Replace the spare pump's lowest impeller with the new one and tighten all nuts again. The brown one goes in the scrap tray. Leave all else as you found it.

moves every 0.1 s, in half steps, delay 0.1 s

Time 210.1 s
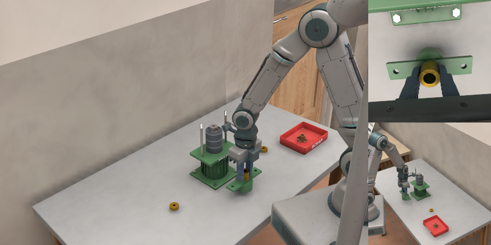C531 R537716528500600500574500567029e580585507

R493384508
R488386511
R484388518
R478392525
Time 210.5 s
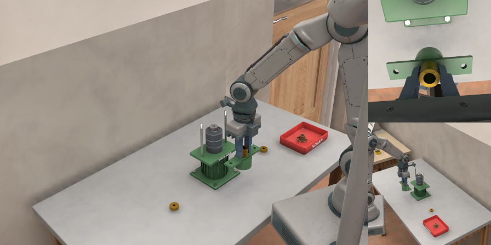C531 R535693530500600500574500567029e593579497

R469398534
R460406544
R450420556
R443438564
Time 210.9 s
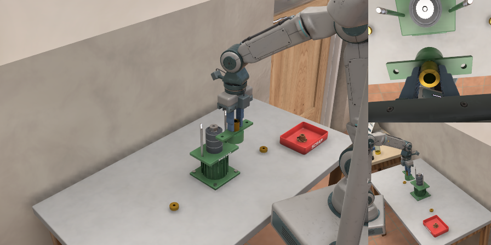C531 R528673537500600500574500567029e596578494

R440464568
R443486564
R456504549
R469512533
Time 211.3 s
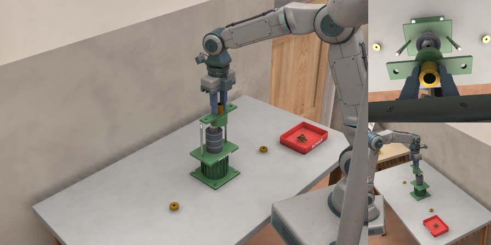C531 R517667551501600500574500567029e588582503

R485510514
hold
hold
hold
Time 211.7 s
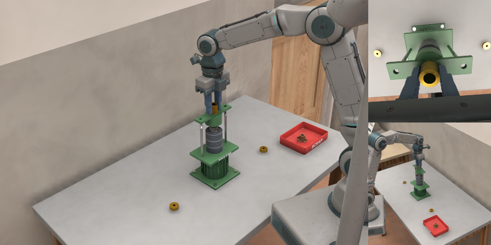C531 R514669554500600500574500567029e584584507

R500502500
R501508498
R502520499
R502530499
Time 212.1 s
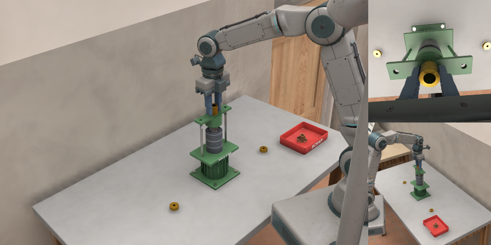C531 R514670554500600500574500567029e584584507

R500532500
R500524500
R500512500
hold
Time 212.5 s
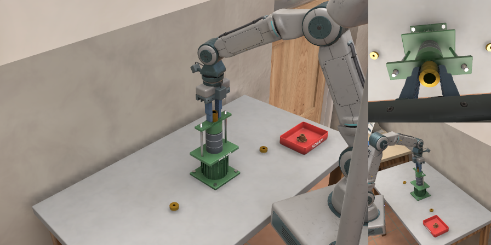C531 R514676554500600500574500567029e582585509

hold
R501500498500500500518
hold
hold
hold
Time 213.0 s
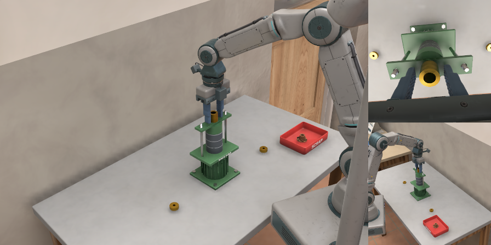C531 R514676553500600500574500567047e582585509

R502496501
R502472501
R505444504500494500500
R523428515500466500500
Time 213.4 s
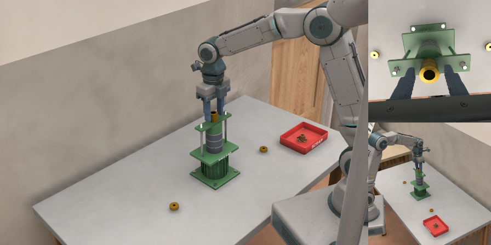C531 R514673554500600500574500567047e583584508

R548432533500434500496
R572466551500414500500
R587506559500408500500
R590540561500406500500
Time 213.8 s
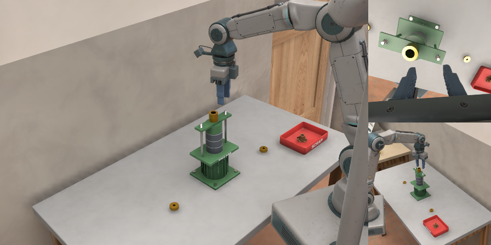C531 R525663561500600500536500593043e590582506

R587556557500406500500
R582568554500406500500
R574576552500406500500
R569582548500406500500
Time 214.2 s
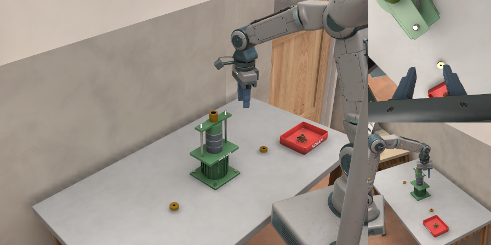C531 R543675572500600500471500596043e596582510

R565590542502406501500
R557596538502406501500
R550600534502406501500e521528569
R541606529500406500500
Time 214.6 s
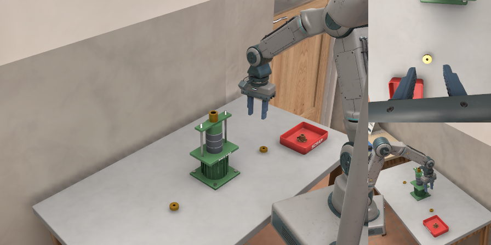C531 R556694580500600500418500557043e599585520

R535608523500408500500
R525604516502414501500
R514594508502422501500
R507574504502438501500
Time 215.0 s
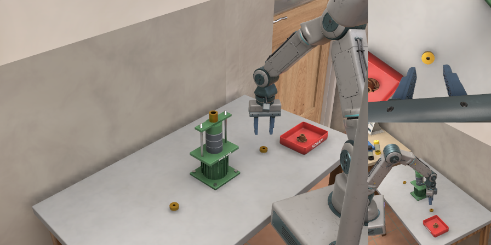C531 R562715585500600500400500497043e603594536

R503554503500456500500
R500526500500478500500
R500508500
R500500500502500501500
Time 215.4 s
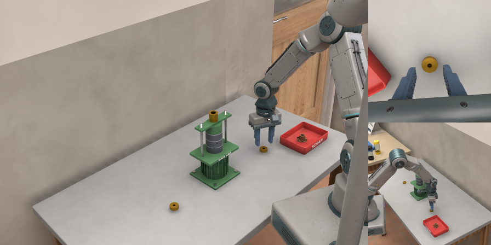C531 R563725585500600499404500471043e603600544

hold
hold
R500512500
R500526500
